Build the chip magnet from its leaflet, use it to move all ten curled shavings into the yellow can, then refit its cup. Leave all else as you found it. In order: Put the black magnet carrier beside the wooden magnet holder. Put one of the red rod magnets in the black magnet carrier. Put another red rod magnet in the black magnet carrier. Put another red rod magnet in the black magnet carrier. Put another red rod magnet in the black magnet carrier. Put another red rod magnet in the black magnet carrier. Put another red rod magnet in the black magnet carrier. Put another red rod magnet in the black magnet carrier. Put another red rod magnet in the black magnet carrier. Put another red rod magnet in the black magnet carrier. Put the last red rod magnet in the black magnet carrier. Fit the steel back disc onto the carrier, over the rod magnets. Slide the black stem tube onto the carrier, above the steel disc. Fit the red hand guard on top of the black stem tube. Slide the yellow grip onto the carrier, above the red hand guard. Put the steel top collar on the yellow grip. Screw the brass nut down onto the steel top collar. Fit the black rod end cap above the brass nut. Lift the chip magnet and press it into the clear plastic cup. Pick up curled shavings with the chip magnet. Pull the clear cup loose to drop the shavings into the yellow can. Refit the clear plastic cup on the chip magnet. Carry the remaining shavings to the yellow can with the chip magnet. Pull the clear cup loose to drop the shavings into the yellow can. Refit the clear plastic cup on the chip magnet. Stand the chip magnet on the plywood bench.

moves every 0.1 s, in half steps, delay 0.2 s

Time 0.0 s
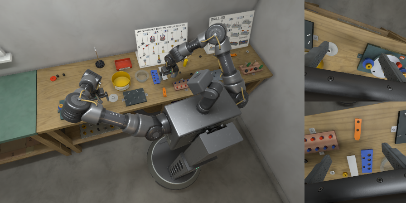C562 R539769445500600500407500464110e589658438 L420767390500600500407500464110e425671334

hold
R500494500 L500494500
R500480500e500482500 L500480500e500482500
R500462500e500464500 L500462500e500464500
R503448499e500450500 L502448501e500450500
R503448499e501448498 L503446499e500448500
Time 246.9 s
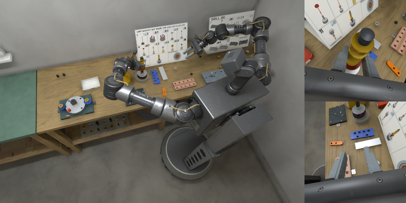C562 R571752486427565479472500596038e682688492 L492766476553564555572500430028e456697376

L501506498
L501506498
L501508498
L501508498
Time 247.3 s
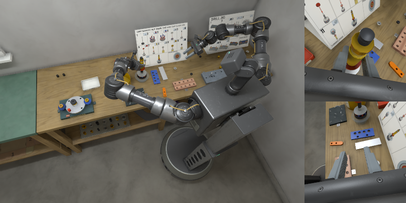C562 R571752486427565479472500596038e682688492 L491768477553564555572500431028e457698378

L501508498
Le503498505
hold
hold
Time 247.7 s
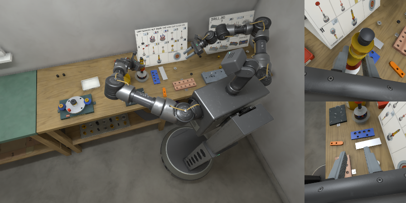C562 R571752486427565479472500596038e682688492 L491769477553564555572500431028e457699378

hold
hold
L500506500
L500514500
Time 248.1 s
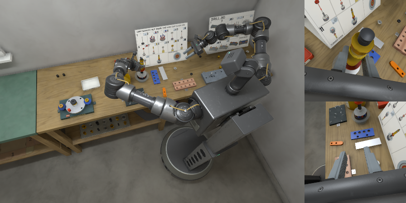C562 R571752486427565479472500596038e682688492 L491770477553564555572500431028e457698378

L500520500
L500520500
L500518500
L500518500
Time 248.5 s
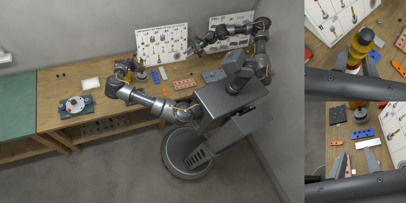C562 R571752486427565479472500596038e682688492 L491772477553564555572500431028e457700379

L500520500
L500520500
L500520500
L500518500
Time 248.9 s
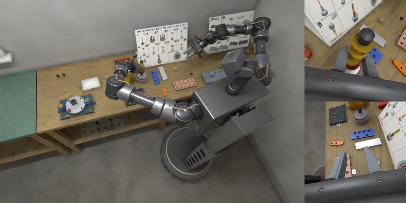C562 R571752486427565479472500596038e682688492 L491776477553564555572500431028e457702379

L500518500
L500518500
L500516500
hold
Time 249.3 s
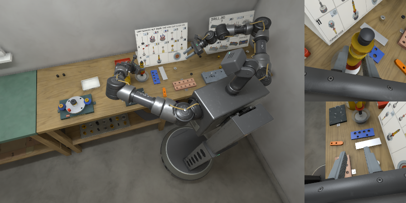C562 R571752486427565479472500596038e682688492 L491778477553564555572500431028e457704380

hold
L500496500
L500474500
L502452501
L505430504
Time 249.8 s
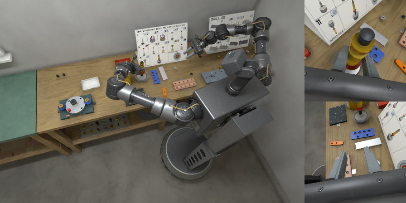C562 R571752486427565479472500596038e682688492 L491778477553564555572500431028e458704380

L525420506
L544414512
L558410521
L560412521
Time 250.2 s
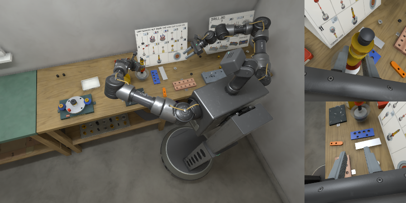C562 R571752486427565479472500596038e682688492 L492769477553564555572500431028e457698379

L555422520
L543440512e512464514
L523464505
hold
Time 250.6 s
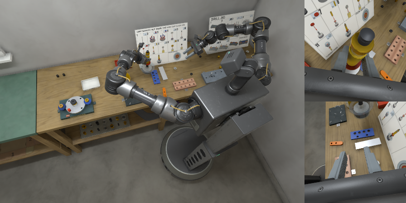C562 R571752486427565479472500596038e682688492 L503753481553564555572500431028e459690381

hold
L498496499
hold
hold
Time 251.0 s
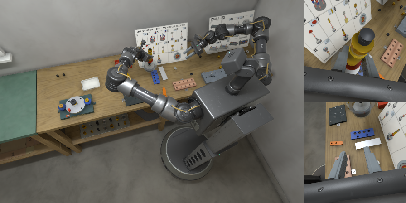C562 R571752486427565479472500596038e682688492 L506749482553564555572500431028e460687382

hold
L503494497
hold
hold
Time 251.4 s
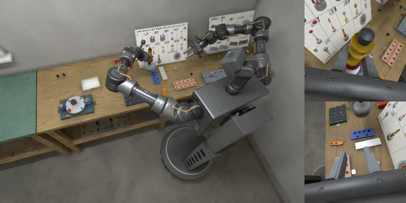C562 R571752486427565479472500596038e682688492 L506749482553564555572500431028e460687382

L501494498
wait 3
B500500503
B500500513
B500500528
